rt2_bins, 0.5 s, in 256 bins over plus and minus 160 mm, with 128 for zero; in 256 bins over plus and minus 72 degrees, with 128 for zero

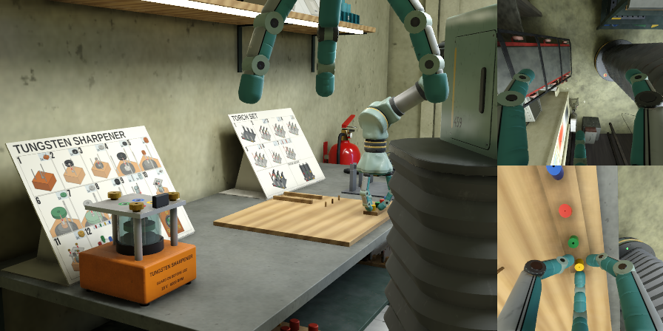R 96 -704 37, 0 0 -100, -32 95 0, 23, tips 0 -19 147, 17 10 146, -17 9 147. L 346 357 387, 0 0 -100, 0 -100 0, 142, tips 0 82 147, 71 -41 147, -71 -41 147. Base. Camera 411 849 397, 2 -99 -16, -100 -2 0

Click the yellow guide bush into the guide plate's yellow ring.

0 128 128 128 128 128 128 255 128 136 128 122 125 128 135 124 128 128 128 128 128 128 128 0 128 128 128 128 128 128 128 128 128 128 128 128
